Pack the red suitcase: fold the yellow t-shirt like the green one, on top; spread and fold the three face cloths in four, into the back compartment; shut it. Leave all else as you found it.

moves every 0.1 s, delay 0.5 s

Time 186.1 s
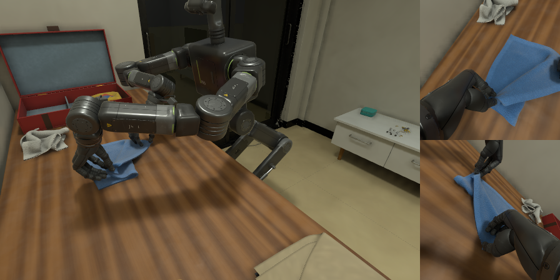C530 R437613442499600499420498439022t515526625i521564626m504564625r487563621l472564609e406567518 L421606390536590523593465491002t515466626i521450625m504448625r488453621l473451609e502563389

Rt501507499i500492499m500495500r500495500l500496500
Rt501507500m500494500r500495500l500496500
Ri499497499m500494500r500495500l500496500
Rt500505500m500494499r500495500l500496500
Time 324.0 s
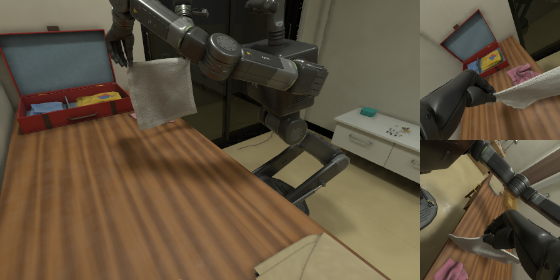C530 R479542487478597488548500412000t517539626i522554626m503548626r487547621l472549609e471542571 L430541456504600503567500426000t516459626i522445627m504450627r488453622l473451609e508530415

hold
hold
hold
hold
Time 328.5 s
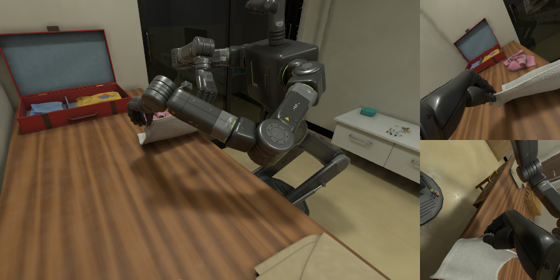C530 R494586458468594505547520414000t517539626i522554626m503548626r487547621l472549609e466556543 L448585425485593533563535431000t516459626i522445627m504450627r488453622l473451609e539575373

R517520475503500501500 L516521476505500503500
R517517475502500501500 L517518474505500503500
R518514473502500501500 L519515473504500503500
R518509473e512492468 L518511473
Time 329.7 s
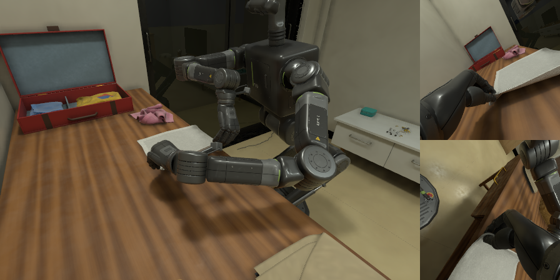C530 R512607430463592513545530416000t517539626i522554626m503548626r487547621l472549609e474558509 L465607397475585548559552438000t516459626i522445627m504450627r488453622l473451609e564588367

R499491504498500499500 L498489504496500497500
R497485507495500497500 L496481508492500495500
R494480511493500495500 L493475512489500493500
R492479515491500494500 L491474516486501491500
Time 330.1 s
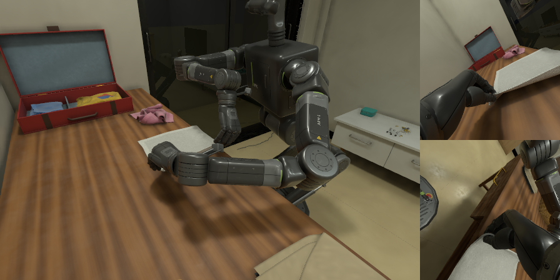C530 R512607430463592512545529416000t517539626i522554626m503548626r487547621l472549609e475558508 L466607396476585547559552438000t516459626i522445627m504450627r488453622l473451609e565588367

R490481518490500494500 L489477519485500491500
R489486521489500493500 L488481521485500491500
R488488522489500493500 L486484524485500491500
R487490524490500493500 L485486526486500491500
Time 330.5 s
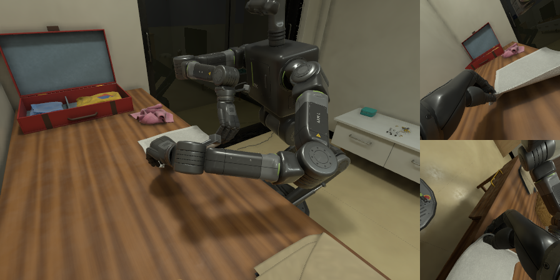C530 R512604430465593509546526415000t517539626i522554626m503548626r487547621l472549609e473557511 L465604397479588543561546436000t516459626i522445627m504450627r488453622l473451609e563585366

R486492524491500494500 L484488527487500492500
R486494524491500494500 L484490527488500493500e465480516
R487495523492500494500 L484492528488500493500
R486496524491500494500 L484493528488500493500
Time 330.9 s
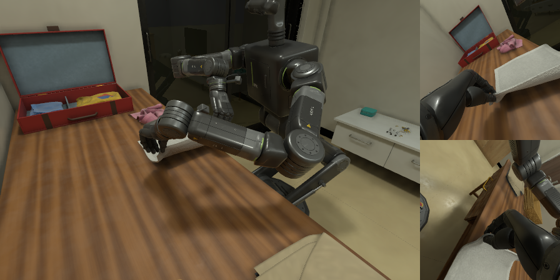C530 R508597437474596495547508412000t517539625i522554626m503548626r487547621l472549609e469560524 L461595404492597523565523428000t516459626i522445627m504450627r488453622l473451609e553577366

R486497524491500495500 L484496528488500493500
R486499525491500494500 L483498528488500493500
R486501524491500494500 L483501528488500493500
R487506523491500494500 L484505527488500493500
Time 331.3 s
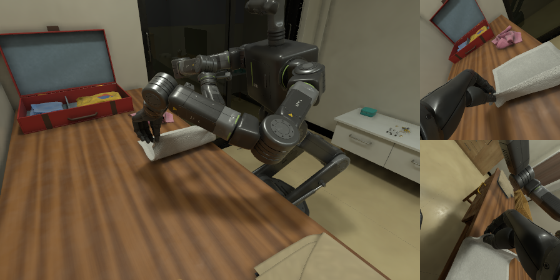C530 R503594445481597484547494412000t517540625i522554626m503549626r487547621l472549609e467566541 L456592413501600507567505426000t516459626i522445627m504450627r488453622l473451609e539570371

R487509522491500494500 L485509526489500493500
R488511521491500494500e518513539 L486512525490500494500
R488512521491500494500 L486514523491500495500
R489513520491500494500 L486515523491500495500
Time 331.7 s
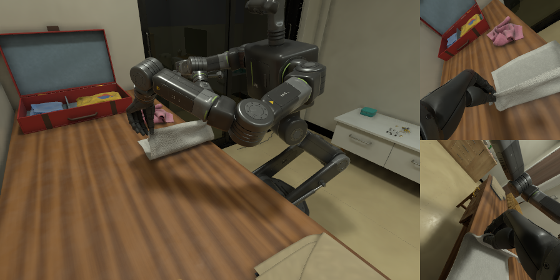C530 R497593454490595470546478414000t517540625i522554626m503549626r487547621l472549609e469571559 L448591424513599489566483427000t516459626i522445627m504450627r488453622l473451609e526563381

R488514520491500494500 L487516522491500495500
R489514519492500495500 L488517521491500495500
R489515519492500495500 L489520519492500496500
R491514516493500495500 L491519516494500496500
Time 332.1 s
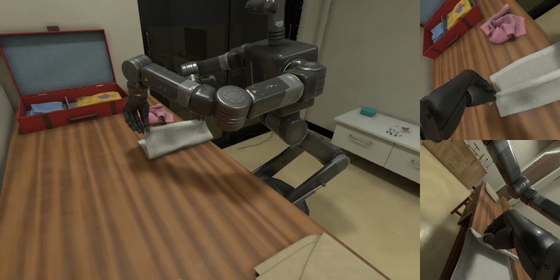C530 R492597463497591458544464418000t517540625i522554626m503549627r487547621l472549609e476577575 L443595434522594475564467430000t516459626i522445627m504450627r488453622l473451609e515559394

R493512512494500496500 L494515511496500498500e491497526
R497506506496500498500 L497508506498500499500
L499503501
hold
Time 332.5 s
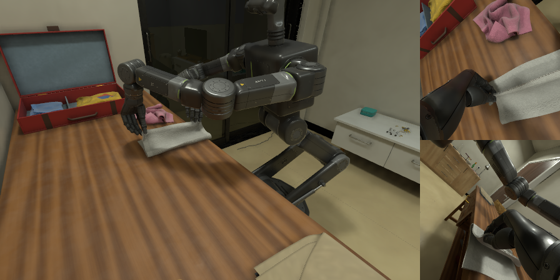C530 R487602470504585448540451423000t517540625i522554626m503549627r487547621l472549609e485583587 L437602442529589464561454436000t516459626i522445627m504450627r488453622l473451609e507557409

hold
hold
hold
hold
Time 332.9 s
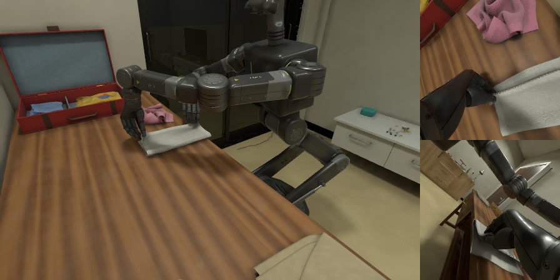C530 R484607474508581441538443427000t517540625i522554626m503549627r487547621l472549609e491588592 L435607446532586459559448438000t516459626i522445627m504450627r488453622l473451609e503557419

R502500499
R502500498 L501499498
hold
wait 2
R501499501 L501499501
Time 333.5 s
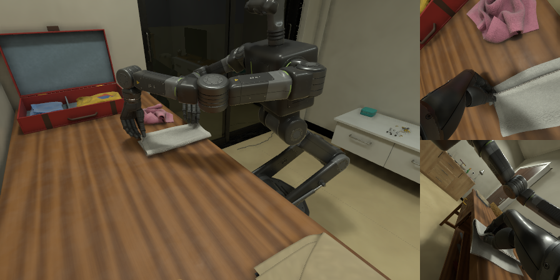C530 R484607474507581441538443427000t517540625i522554626m503549627r487547621l472549609e491588592 L435607446532586459559449438000t516459626i522445627m504450627r488453622l473451609e503557420

R500499503 L500499502
R499500505 L498499504e497494510
R498500506 L497499505e497492512
R497500507 L496499505
R498500507 L497501505
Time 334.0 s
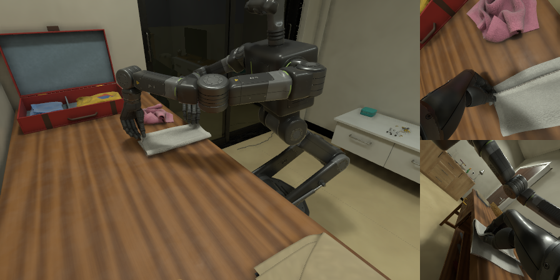C530 R484607474508581441538443427000t517540625i522554626m503549627r487547621l472549609e491588592 L435607446532586459559449438000t516459626i522445627m504450627r488453622l473451609e503557420

R498501506 L497500504
R499500504 L499499502
L500499501
hold
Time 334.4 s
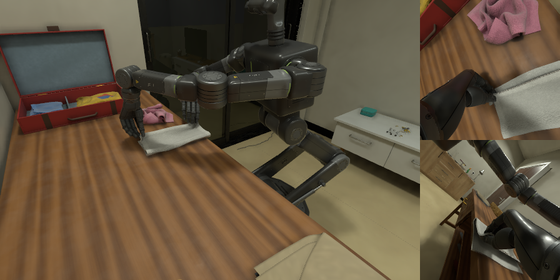C530 R483607476507581441538443427000t517540625i522554626m503549627r487547621l472549609e492588593 L433607447532586459559449438000t516459626i522445627m504450627r488453622l473451609e503555422

L501499499
hold
hold
R502499500t500513495i499493498m501497498r500502501l499503500 Lt500485495i498508497m500505497r500498500l499498500
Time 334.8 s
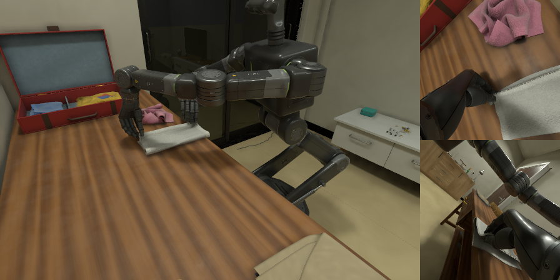C530 R482607478507581441538443427000t516540625i522554626m503549627r487547621l472549609e493587595 L432608449532586459559449438000t516459626i522445627m504450627r488453622l473451609e502555426

R502499501t499499498i499505500m501510500r500509501l498510501 L501498500t500498499i499498499m500494499r500493500l498491501
R501499502t499483499i499513499m500522499r499525501l498522501 L500498500501500501500t500512499i499488499m500485498r499482501l499480501
R501498503t498477500i499519500m501524501r500527500l500524500 L500497501503500502500t500514499i499485499m500481499r500481500l500478500
R499497504t499477500i500517499m501517499r501520500 L500497502504500503500t499520498i499485499m500484499l501486499
R499497505t499488500i500512500m501510499r501510499l501509499 L499497504505500503500t499513499i500492500r501491499l501493499
R499497507l501506499 L498496505506500504500r500494500l501497500
R499496508 L498495506507500504500t500502500
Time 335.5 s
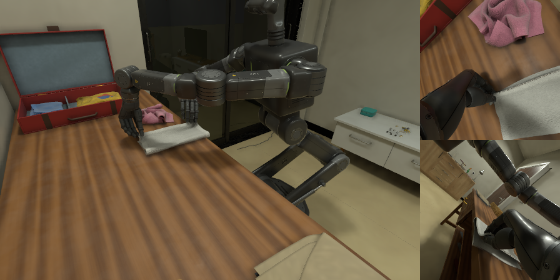C530 R482608478507581441538443427000t517540625i522555626m503550626r487550622l471552609e493587595 L432608449532586459559449438000t515459626i522444627m504448627r488451622l472449609e502555427

R498495510t500501500l501503500 L497494507508500505500i500501500l500499500e502499490
R497493511 L497494508509500506500m500501500
R497492512 L496491508509500506500
R498490512e503489508 L496489509510500506500
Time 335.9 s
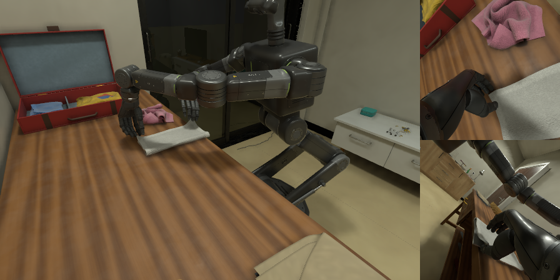C530 R482607480508581441538443427042t515517625i521574625m504574626r488576622l471575610e494587596 L431607450529589463561454436032t515476624i521428626m504429625r488432622l472428609e502555424

R498485511 L496484508510500506500
R498482509 L497481506508499505500
R498482505502503499500 L501480504506498505500
R498485502503507499500 L505480501504495505500
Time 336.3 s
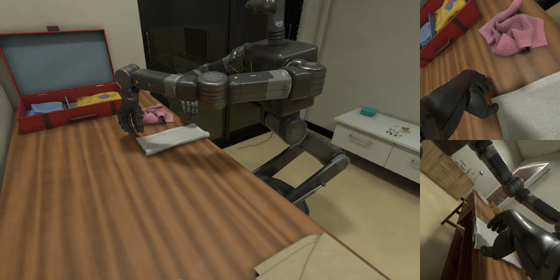C530 R481606484507581441538443427045t515517625i521577626m504577625r488578621l472580609e496585599 L429606454523593473563465431035t515478624i521429626m504428625r487429622l472426609e503555420

R496484500505512498500 L511478497504492506500
R495482499505515498500 L514474494505489506500
R494482499506516498500 L515472490506488507500
R494485499506516497500 L515473488505488507500
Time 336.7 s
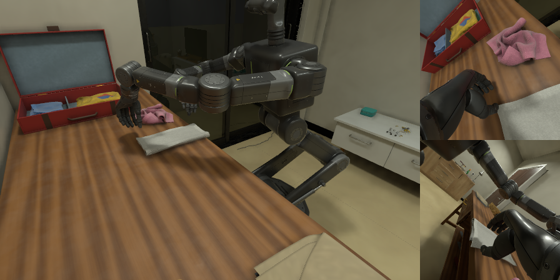C530 R479600489507581441538443427045t515517625i521577626m504577625r488578621l472579609e497581602 L426601458515598485566478428034t515478624i521429626m504429625r487428622l472426609e504556416

R493489498505517497500 L517475483504487506500e518491468
R493493498504517497500 L519476479503487505500
R493496498503517497500 L520478474502487504500
R493497498503518497500 L521480472502488504500
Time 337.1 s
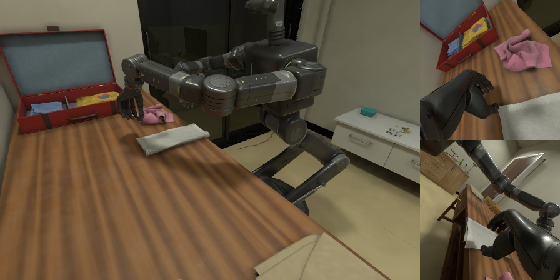C530 R477595490502584446525447419045t515517625i521577626m504577625r488578621l472579609e497575605 L429592457509599492574488434034t515478624i521429626m504429625r487428622l472426609e508554406

R492497498503518497500 L522481470502488504500
R492497497503517497500 L522483469502489504500
R492498497503517497500 L522485469502489503500
R492498497503518497500 L522487468502489503500
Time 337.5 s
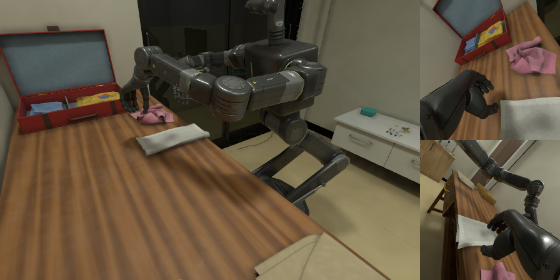C530 R474591489493588452505452412045t515517625i521577626m504577625r488578621l472579609e497569607 L435583452501600498585498447034t515478624i521429626m504429625r487428622l472426609e515551393

R491498497503518497500e489504489 L523489467502489503500e529496476
R491497497502517497500 L522492467501490502500
R490497496502517497500 L522493467500491501500
R490498496503517497500 L522494468500492500500
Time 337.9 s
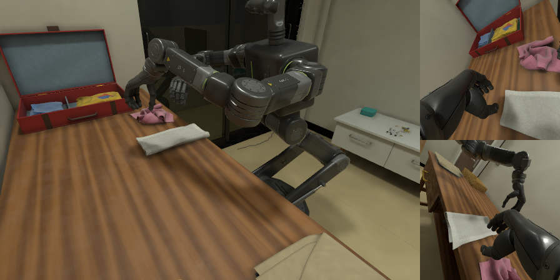C530 R470590489487590458482456412045t515517625i521577626m504577625r488578621l472579609e496567606 L443575440495600501592505462034t515478624i521429626m504429625r487428622l472426609e525550381

R490498496503518497500 L522495467500492500500
R490498496503518498500 L522496467500492500500
R490498496503518498500 L522496467500492500500
R490498496503516497500 L521497468500493500500
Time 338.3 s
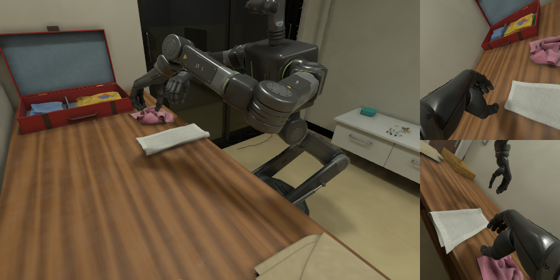C530 R466590488481592465460461417045t515517625i521577626m504577625r488578621l472579609e492569602 L451571428491600502597510477034t515478624i521429626m504429625r487428622l472426609e536549371

R492498497502513498500 L517498474500495500500
R494499498502510498500 L513498482500496500500
L507498491
hold
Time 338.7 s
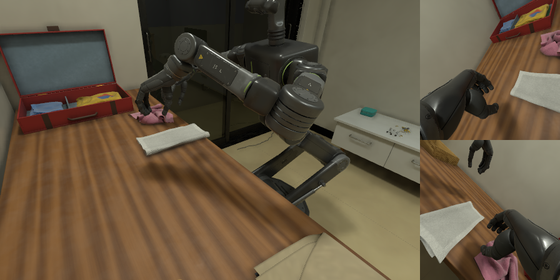C530 R461589487478594474439466428045t515517625i521577626m504577625r488578621l472579609e486572594 L459570414490599501599510488034t515478624i521429626m504429625r487428622l472426609e548549365

hold
R501499500
R501499500 L501499501
B497497505
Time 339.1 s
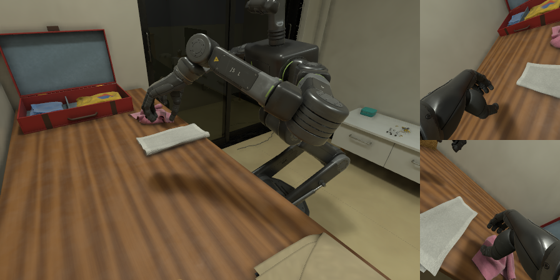C530 R458589486477595481426470440045t515517625i521577626m504577625r488578621l472579609e480574586 L466569404489599501599511496034t515478624i521429626m504429625r487428622l472426609e557550361

B488490517
B475480534
L504496504499500500500 B464470549
B458465557
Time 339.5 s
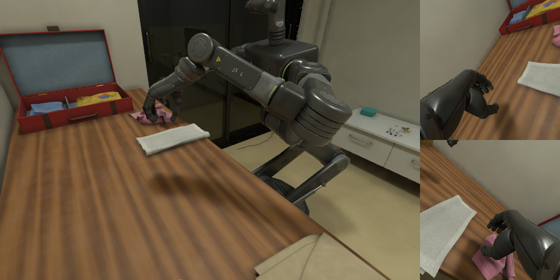C530 R458589486477596482425471441045t515517625i521577626m504577625r488578621l472579609e480574585 L467569403490599501599510496034t515478624i521429626m504429625r487428622l472426609e558550361

B458464559
B464469551
L496503497 B473477539
B486488520
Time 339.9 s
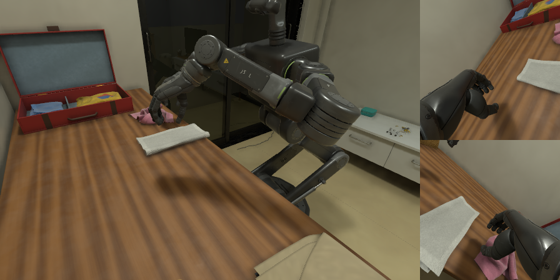C530 R461590484478596481427471438045t515517625i521577626m504577625r488578621l472579609e479574585 L473570402490600501600510501034t515478624i521429626m504429625r487428622l472426609e568550365

hold
hold
hold
hold
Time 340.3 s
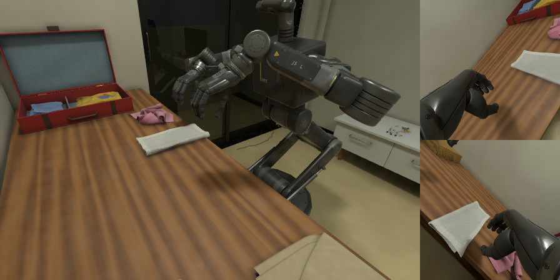C530 R476589486481595477438470427045t515517625i521577626m504577625r488578621l472579609e477574587 L502568407490599498598510517034t515478624i521429626m504429625r487428622l472426609e599550383

hold
hold
hold
hold
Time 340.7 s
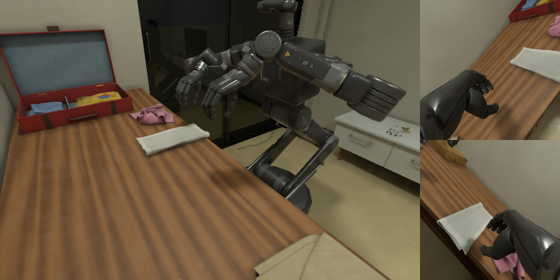C530 R478589485482596477441471425045t515517625i521577626m504577625r488578621l472579609e476574587 L507569407490600498597510520034t515478624i521429626m504429625r487428622l472426609e605550388

R505501497499501501500
R510503495497502503500 L501498501
R516507491496503504500
R518509488495504505500
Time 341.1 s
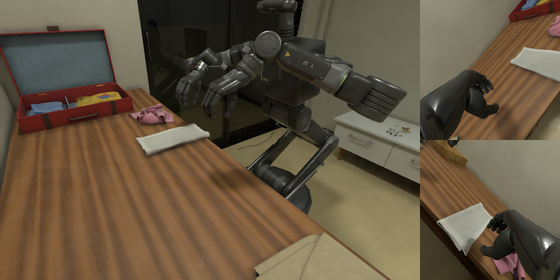C530 R478589486482596477441470425045t515517625i521577626m504577625r488578621l472579609e476574587 L507569407490599498597510520034t515478624i521429626m504429625r487428622l472426609e605550388

R520511486494504506500
R520511486494505506500
R520512487493505506500
R519513488493505507500
